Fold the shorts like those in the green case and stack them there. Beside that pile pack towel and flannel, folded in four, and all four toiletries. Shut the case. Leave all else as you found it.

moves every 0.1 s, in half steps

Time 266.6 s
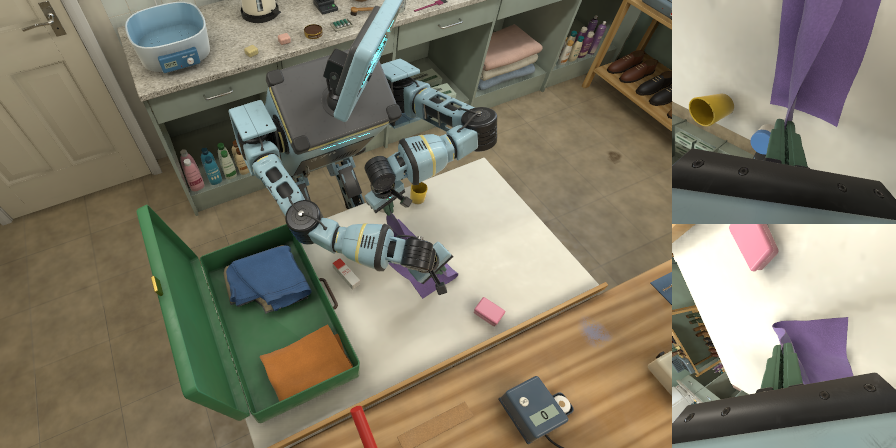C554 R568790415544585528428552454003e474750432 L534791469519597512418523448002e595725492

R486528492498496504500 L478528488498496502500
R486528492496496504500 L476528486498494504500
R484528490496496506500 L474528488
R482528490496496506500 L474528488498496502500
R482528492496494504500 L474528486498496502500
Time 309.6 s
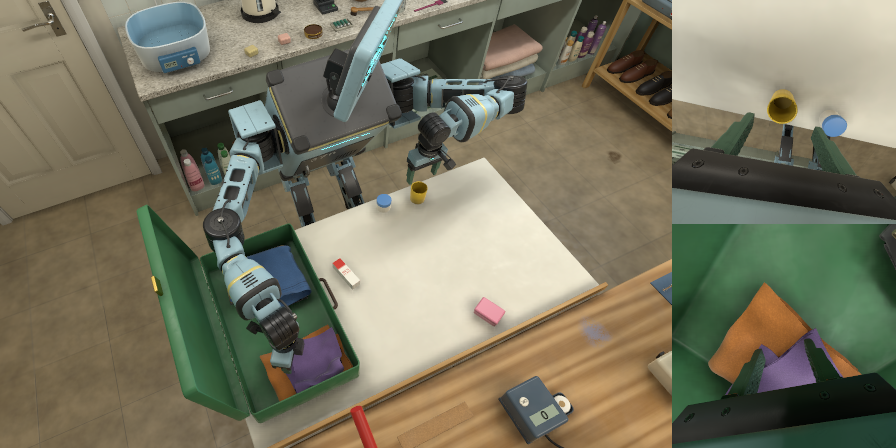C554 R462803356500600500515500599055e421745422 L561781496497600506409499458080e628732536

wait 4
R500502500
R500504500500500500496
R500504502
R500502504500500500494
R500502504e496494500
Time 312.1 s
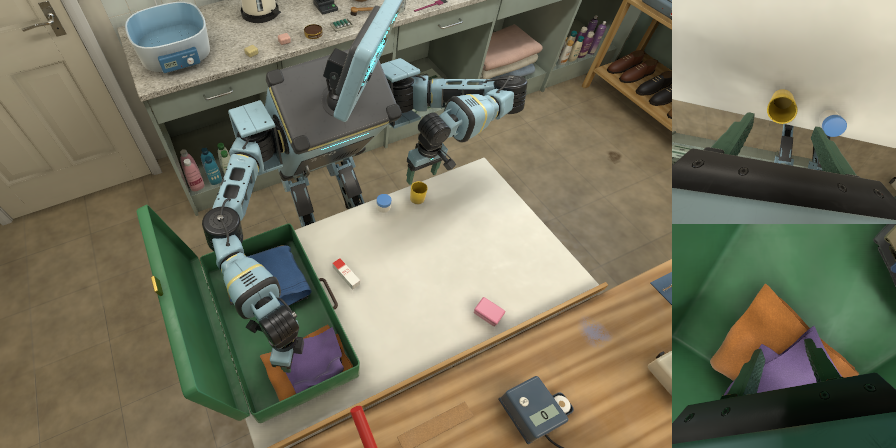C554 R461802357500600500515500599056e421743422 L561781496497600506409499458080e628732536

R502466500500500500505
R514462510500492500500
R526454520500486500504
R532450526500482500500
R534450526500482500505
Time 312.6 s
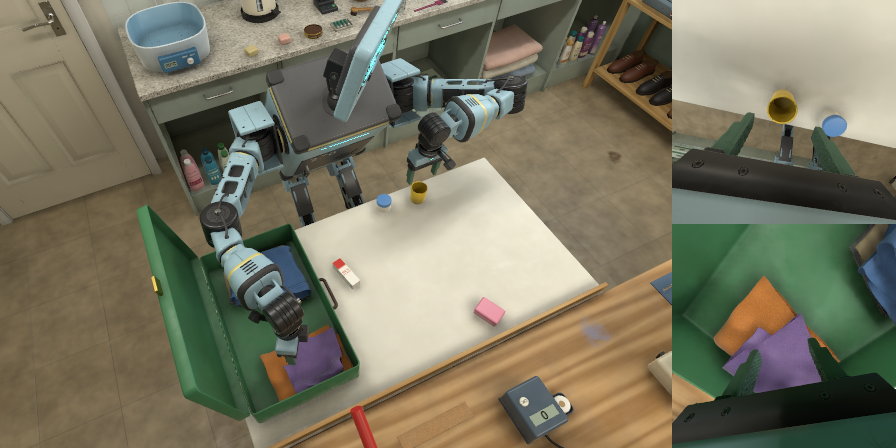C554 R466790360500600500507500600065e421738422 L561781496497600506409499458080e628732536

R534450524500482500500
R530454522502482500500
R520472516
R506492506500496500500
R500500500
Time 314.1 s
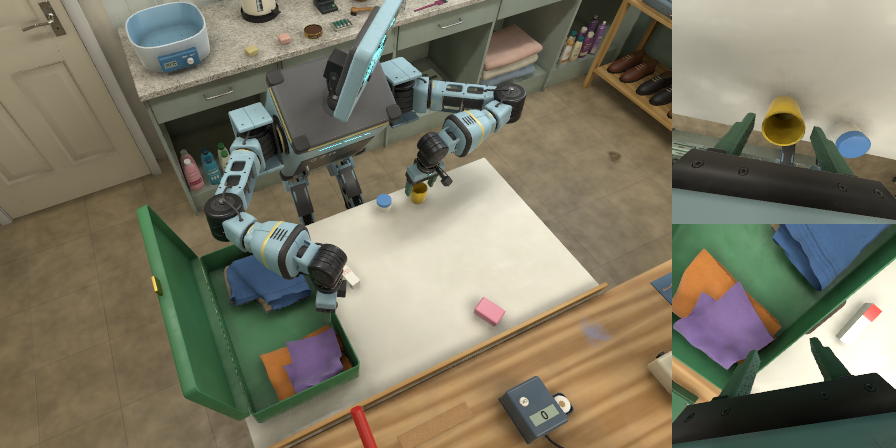C554 R489776384495600502510499599070e426730423 L561798498494599511409499458077e629741536

R542496558502512502500 L500524500
R540494556502512504500 L500506498500500500496
R538494556502512504500 L500500500
R538496558502512504500 L500500502498500500496
R538496560502512504500
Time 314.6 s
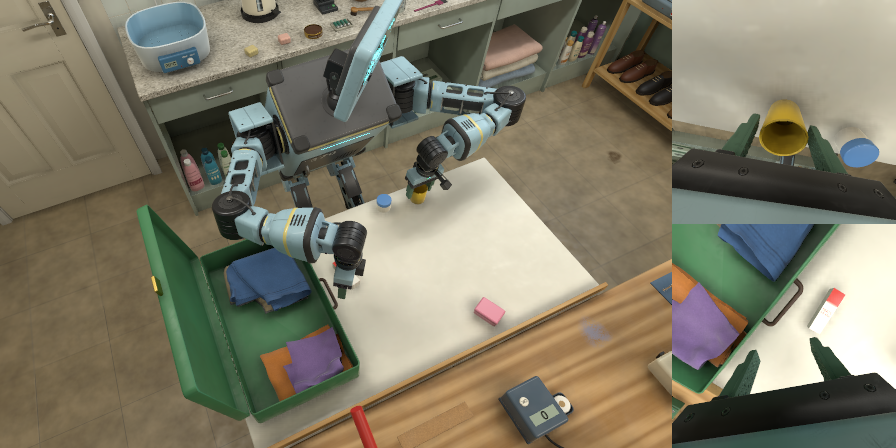C554 R500775399492600504522498598070e432729423 L561801498494599511409499458066e629743536

R536498560502512504500 L500500500500500500496
R534498560502512502500
R534500560502512502500 L500500500500500500496
R532500560504512504500e532488504
R532502562504512504500 L500500500500500500496
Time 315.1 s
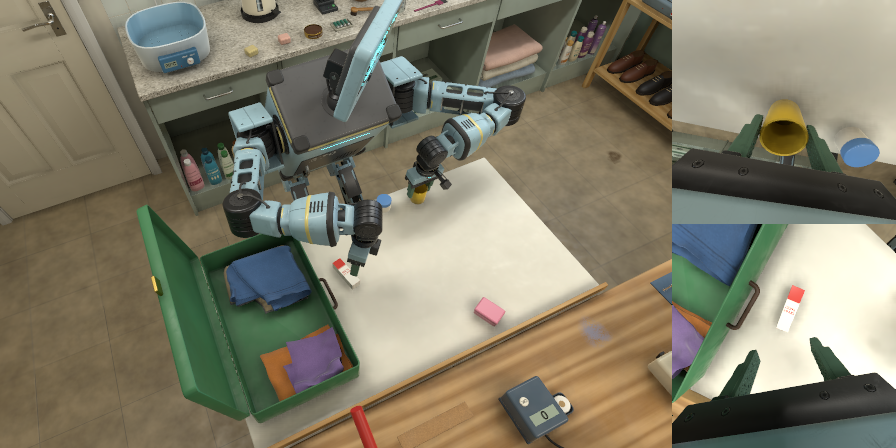C554 R509775416490599506533497594070e439727423 L561801498494599511409499458058e629743536

R532502562502512504500
R528504558502512504500 L500500500500500500496
R518502536
R506500512500502500500
hold
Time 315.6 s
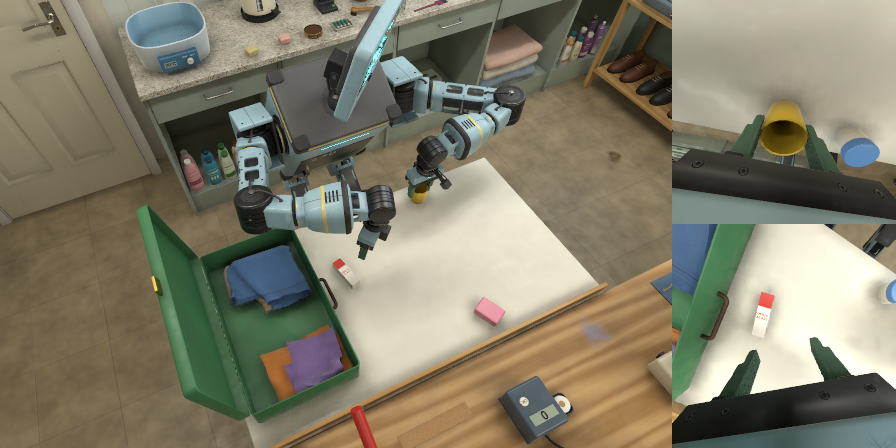C554 R515775427488599508540497591070e445726424 L561801498494599511409499458054e629743536

hold
R512502526502504502500 L502476498
R522504554502510502500 L506450496
R525506568500512504500 L508440496
R525508566500512504500 L510444496
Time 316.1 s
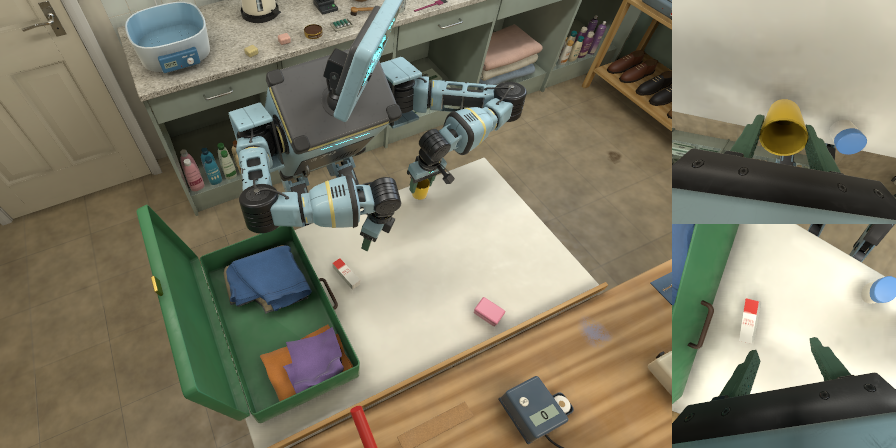C554 R518776435487599510545497589070e450725425 L562794497494599510409499458054e629739537

R525508566502512504500 L532450494
R523508566502512504500 L554454490
R521510568502512504500 L564456491e508488548
R521510568502512502500 L566458493e504488542
R519512568502512502500 L566458493e504490540
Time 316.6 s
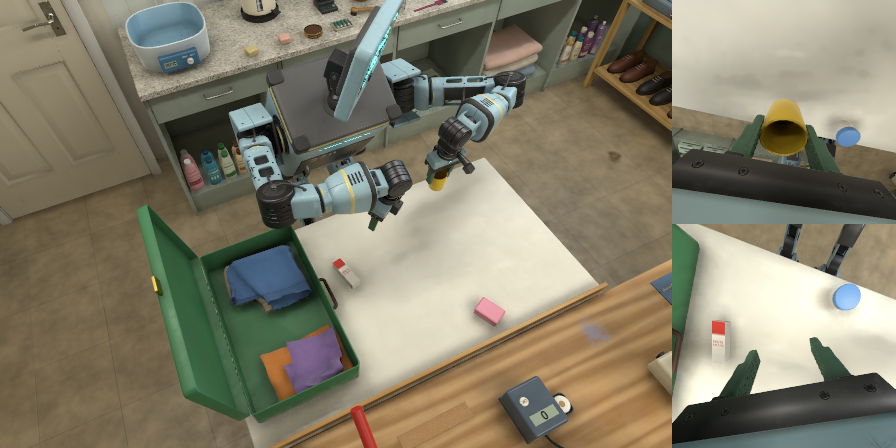C554 R526778455484598512556498583070e460725428 L576780495494599511409499458054e630735547

R517512568502512504500e538494516 L566458493
R517514570502512504500e540494518 L566458493
R517514570502512504500e540498518 L560460492
R515514570502512504500e538500518 L536476494
R515516572502512502500 L512492498
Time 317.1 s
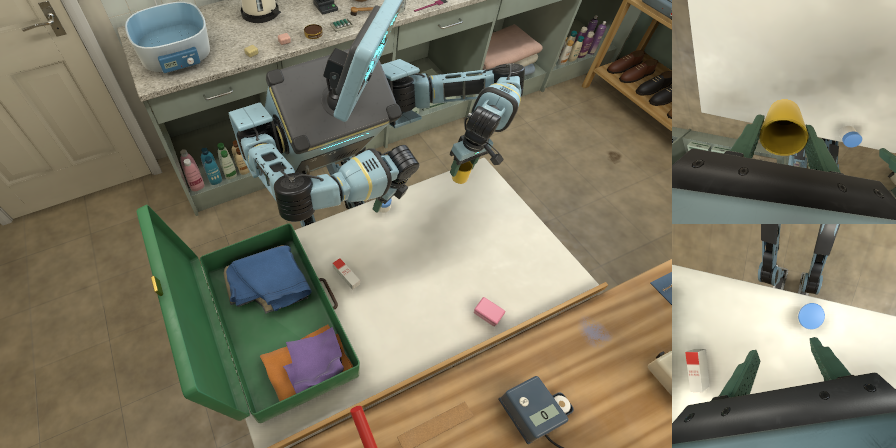C554 R530782474482597515565500576070e470724433 L591770493494599511409499458054e630733554

R513518572502512502500
R511516568502512504500
R508510542
R502504514502502500500
hold
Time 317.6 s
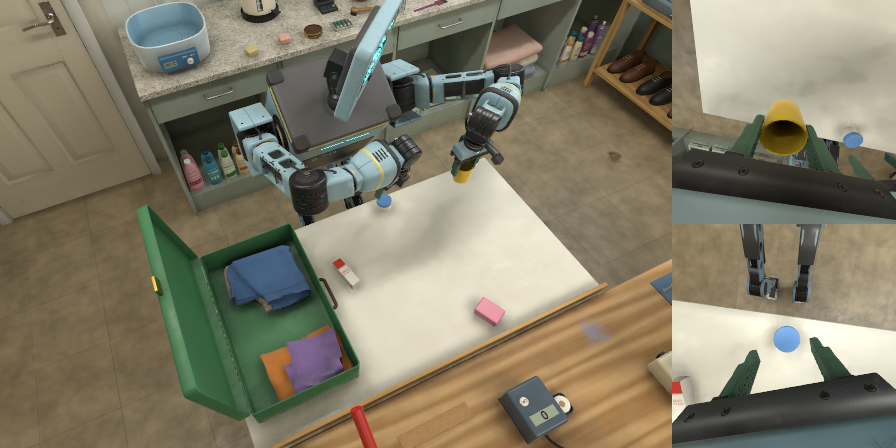C554 R533785487482597518571500571070e478724437 L591770493495599511409500458054e630733554

hold
R502520502496500496500
R502544506492500494500
R502554508492500492500
R502552508494500492500
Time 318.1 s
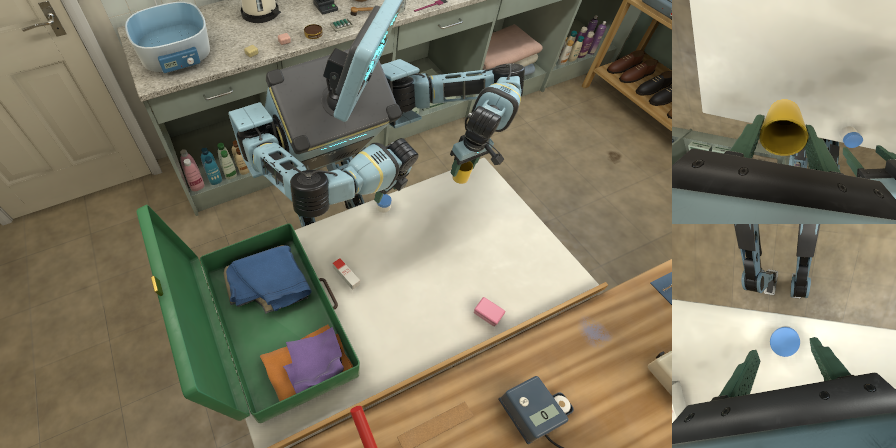C554 R533793488486598514571500571070e479727437 L591770493495599511409500458054e630733554

R500546506496500494500
R498542504498500498500
R498540502
R498538502
R498522500
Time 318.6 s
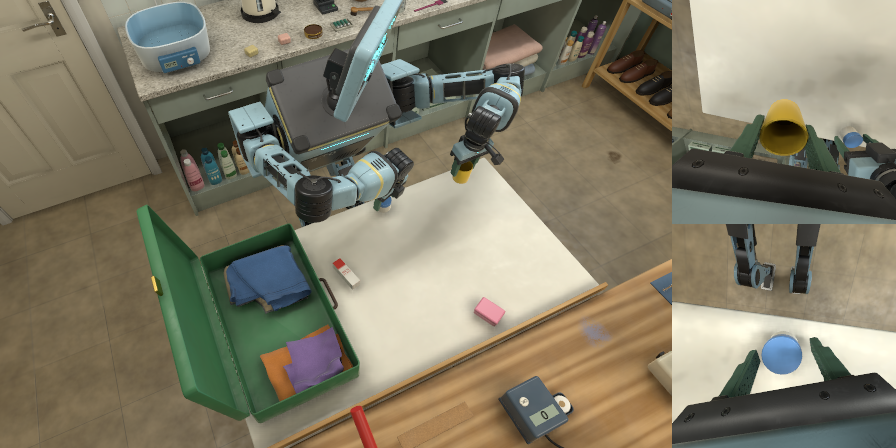C554 R533804489488598512571500571070e481732437 L591770493495599511409500458054e630733554

hold
R500500500
R500500500500500500495
hold
R500500500
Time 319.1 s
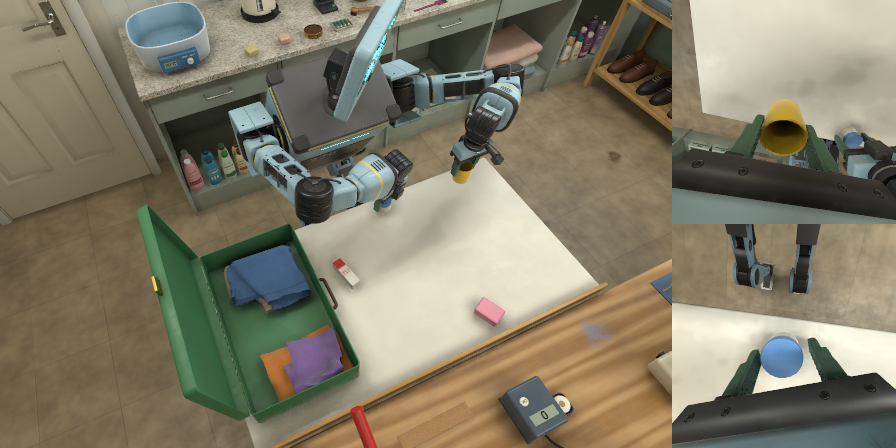C554 R533805489488598512571500571065e481732437 L591770493495599511409500458054e630733554

R500500500500500500495
hold
R500500500500500500495
hold
R500500500500500500495
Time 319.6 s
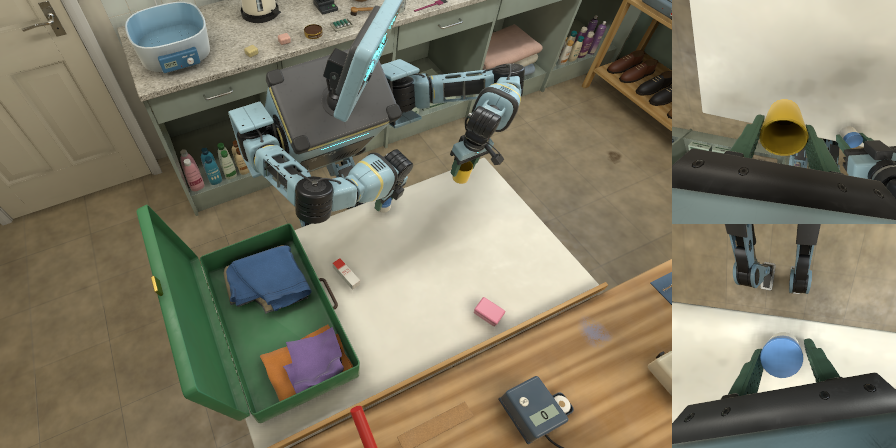C554 R533805489488598512571500571050e481732437 L591770493495599511409500458054e630733554

hold
R500500500500500500495
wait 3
R500500500500500500495
hold
hold
R502474498
R502446496
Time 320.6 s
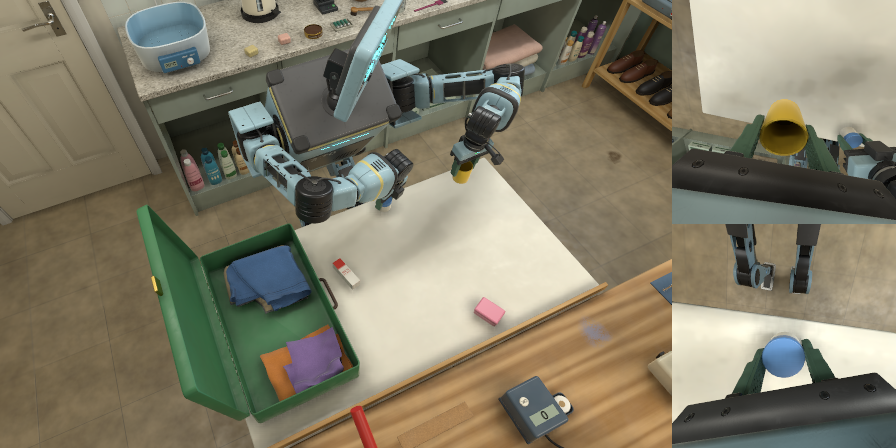C554 R533804489488598512571500571049e480731437 L591770493495599511409500458054e630733554

R502434494
R502438490500498500500
R508450476500486500500
R512460462500474500500
R512464454500468500500
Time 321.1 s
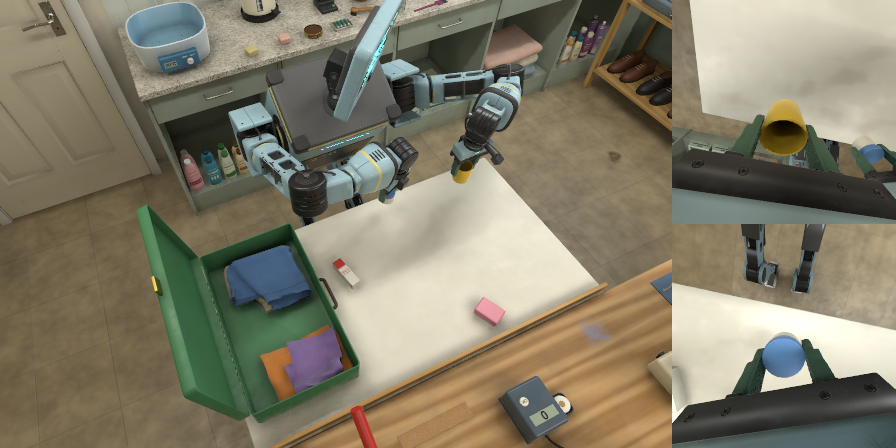C554 R535789484487599511563500577049e477725437 L591770493495599511409500458054e630733554

R510466452500468500500
R510466452500468500500
R512466454498468500500
R512466454498468500500
R512466454500468500500e498484504
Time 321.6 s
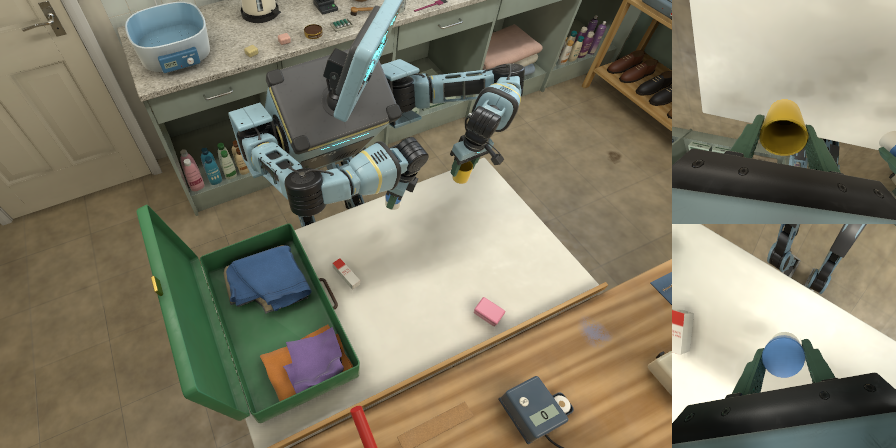C554 R538779471484599506537500593049e476723436 L591770493495599511409500458054e630733554

R512466452500468500500
R512468456498470500500
R508480474500482500500
R502492492500494500500
hold
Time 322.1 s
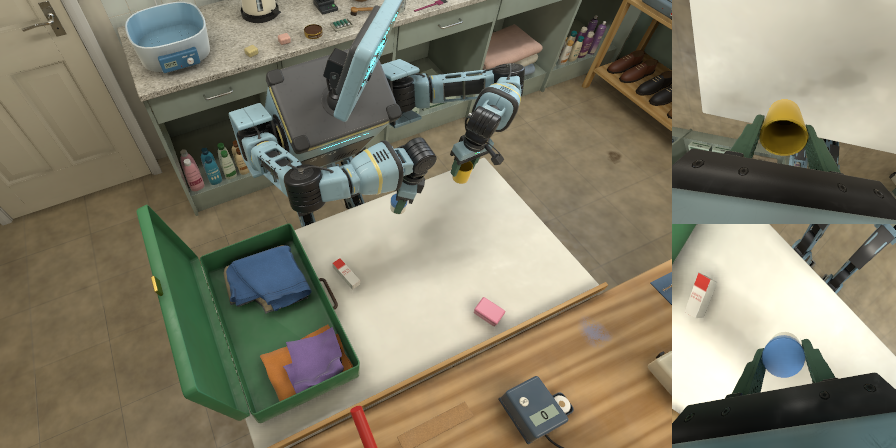C554 R540773462483599503517500598049e476721437 L591770493495599511409500458054e630733554

hold
B500500499
B501498492
B502494478
B504490463
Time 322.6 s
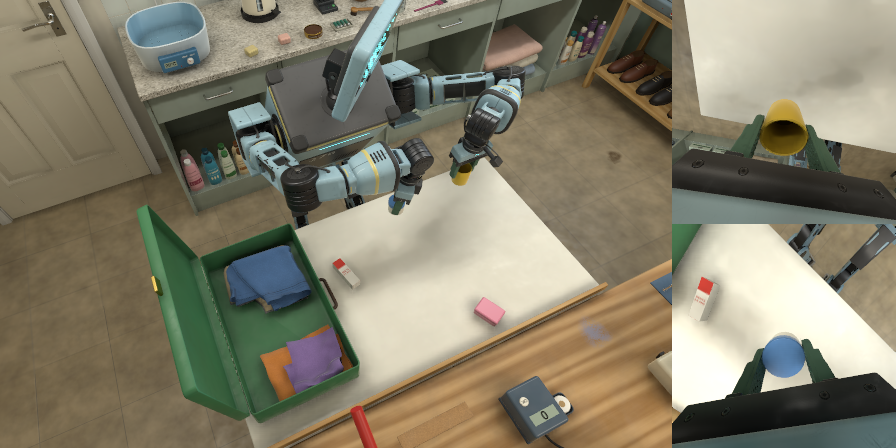C554 R537773460483599503520500598049e472721436 L589770489495599511408499460054e630733549

B506486449
B507483439
B507482432
R498500500 B506481430
B506481431
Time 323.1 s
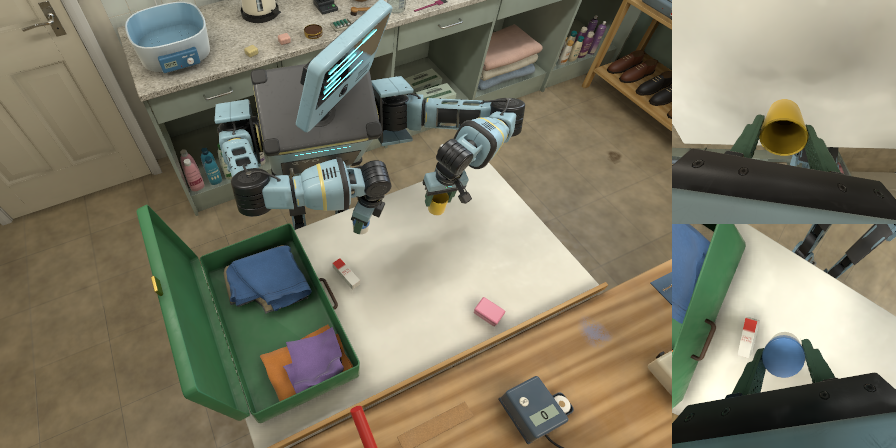C554 R511773445484599507540500592049e439721435 L568770463497599512402500480054e619733508

B506483435
B506485443
L502500500 B505488455
B504492469
B502496484
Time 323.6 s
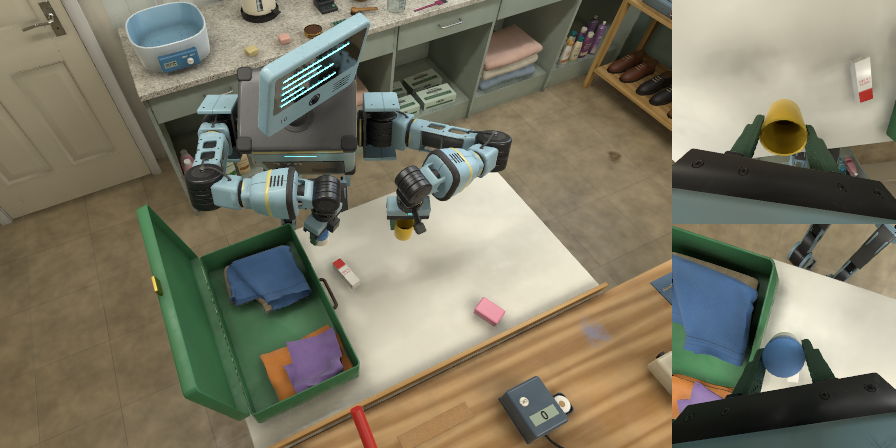C554 R481773435487599510559500581049e412721440 L540770440500599512400500502054e602733477

hold
hold
hold
hold
R496500494500498500500
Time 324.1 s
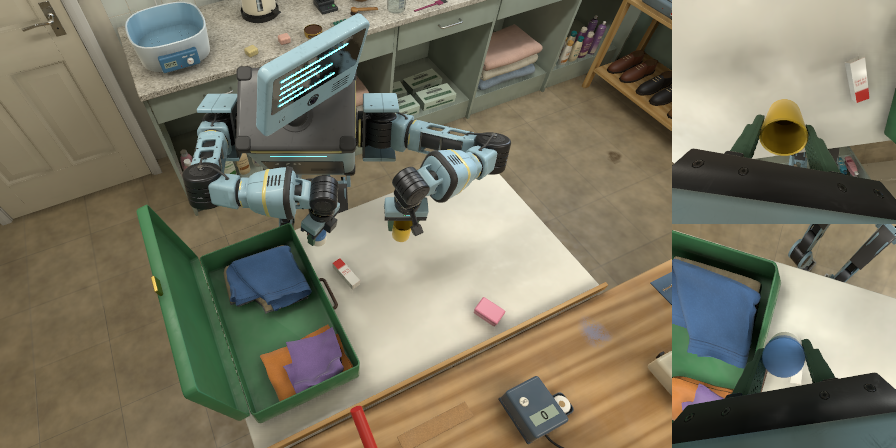C554 R480773435486599510560500580049e411721441 L540770439500599512400500503054e602733476

R488496462500486500500 L498500494500508500500
R479492428500474500500 L496500486500514500500
R473494414500470500500 L496500482500516500500
R471496416500470500500 L496500482500518500500
R473498422498468500500 L494500484500518500500
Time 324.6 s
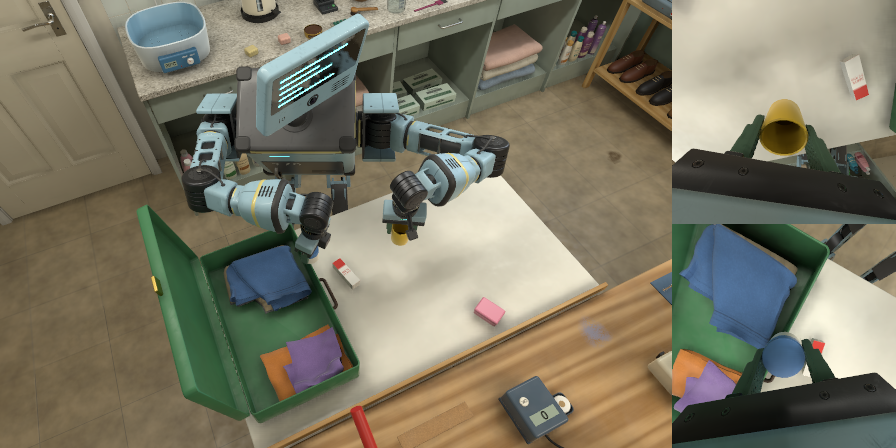C554 R474772418485598508541499591049e411723440 L539770436501599512401500515054e600733473

R475500428498468500500 L494500484500516500500
R477504432498468500500 L494500484500516500500
R479508434498468500500 L494500484500518500500
R480510440500468500500 L494500482498518500500
R482512446500468500500 L492500482498518500500
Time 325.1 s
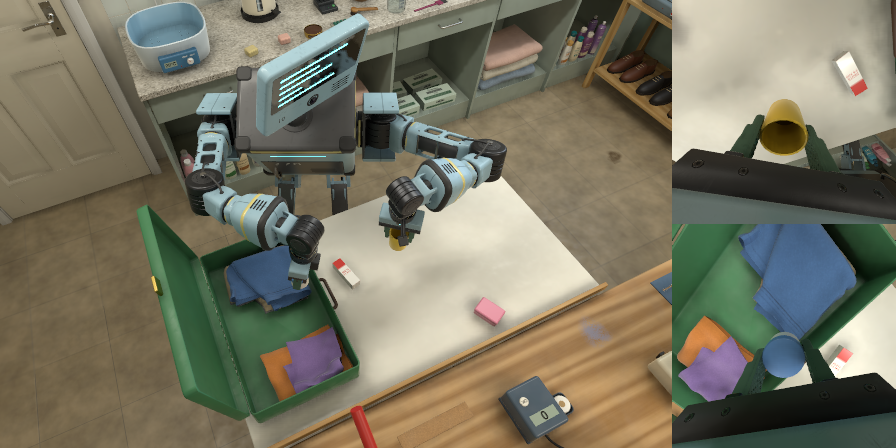C554 R468773401483599503515500599049e412726439 L537770432503599512404500529054e597733469

R482516450498468500500 L492500482500516500500
R482518452498470500500 L492500482500516500500
R482520456500470500500 L490500484500518500500
R484522462500468500500 L490500484500518500500
R486528466498468500500 L490500482500518500500
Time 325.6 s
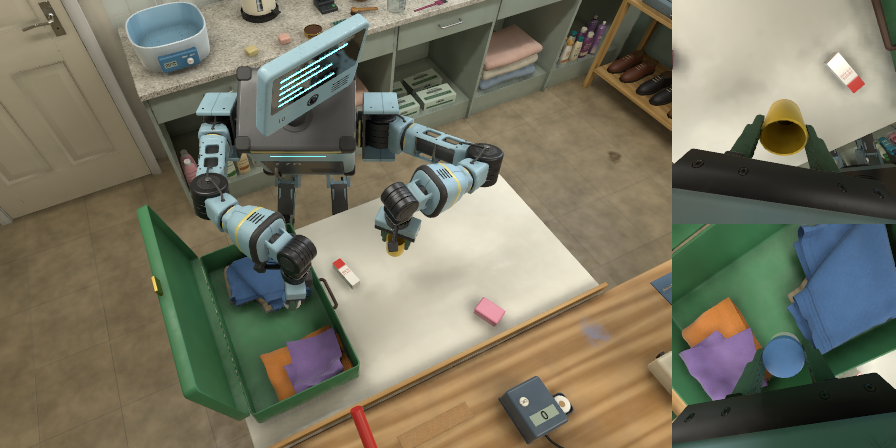C554 R463778388483599498486499599049e414730439 L535770427505599511410500544054e594733464

R488530470498468500500 L490500482500516500500
R490532476500468500500 L488502482500516500500e484486486
R490534480500472500500 L488502482498518500500e486480490
R490538488498482500500 L488500482498518500500e486488488
R492542494 L488500482500516500500e482490484
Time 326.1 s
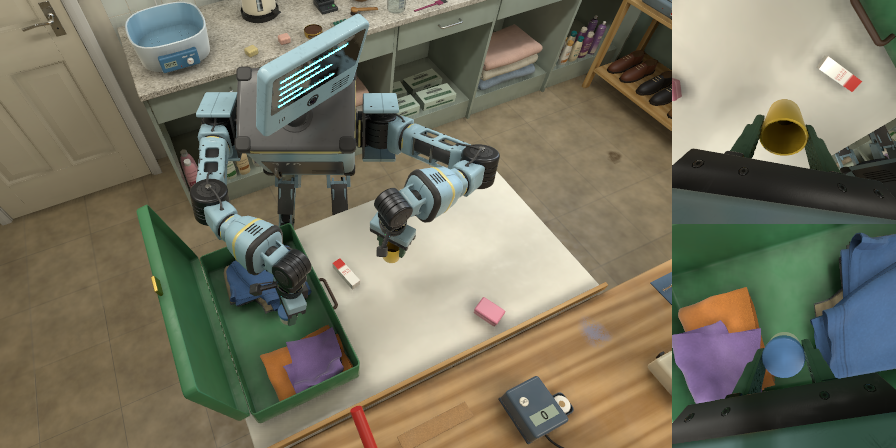C554 R460786381484598493459500591049e412735438 L532770422507599510419500559054e590730461

R494548496 L488502482500516500500e482492484
R496542496 L488500484500516500500
R498526500 L492500490500510500500
hold
L500500500
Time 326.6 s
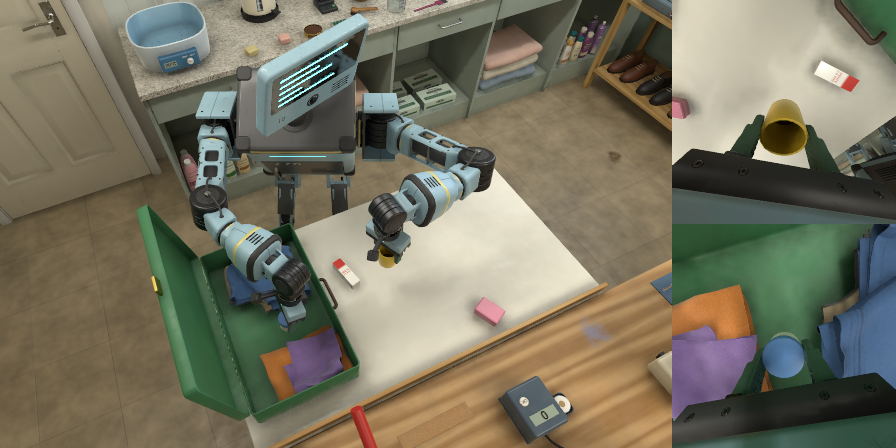C554 R459796381484598492457500590049e411739437 L529771418508599509427500568054e587729458

R500498500
hold
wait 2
L502500502
R502500500
hold
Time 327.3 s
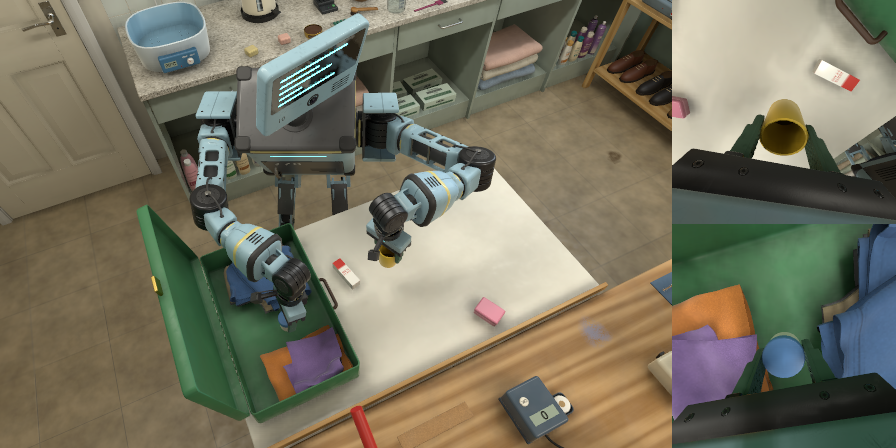C554 R459796380484598492457500590049e411739437 L529771418508599509427500568054e587729458

hold
hold
R498512500
R498524500
R498532500
R498528498
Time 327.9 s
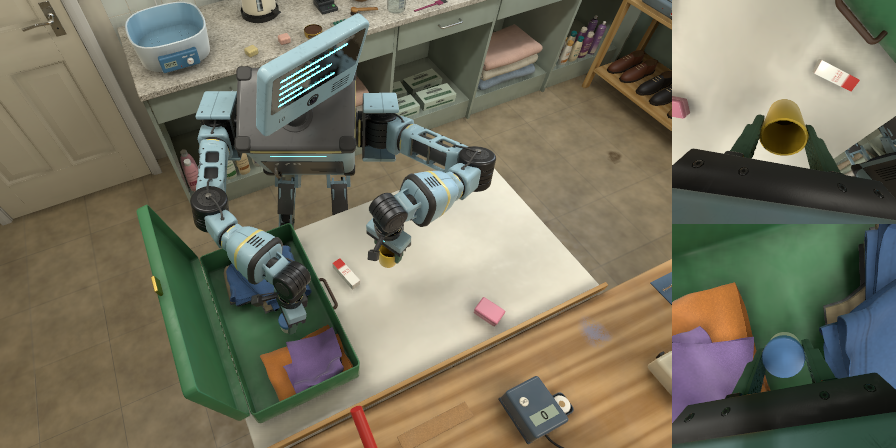C554 R459800380484598492457500590049e411741437 L529771418508599509427500568054e587729458

R498520498
R500512500
R500510502
R500508500
R500504500
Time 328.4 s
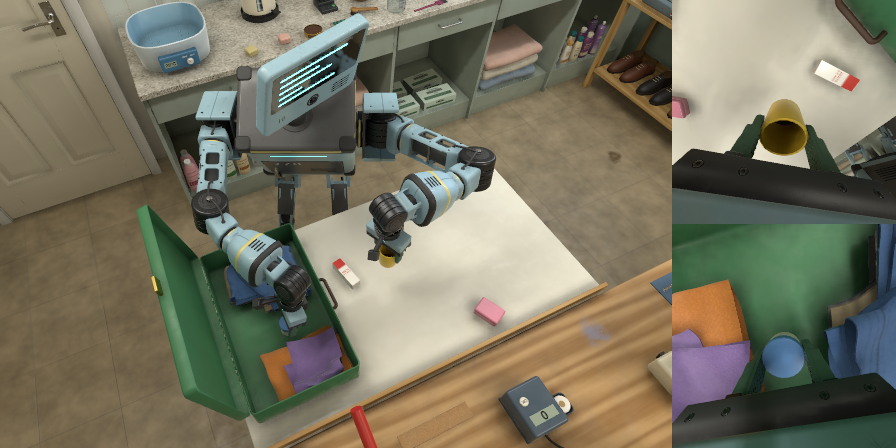C554 R458804380484598492457500590049e411743437 L529771419508599509427500568054e587729458

hold
hold
R500504500502500500515
hold
R500502500
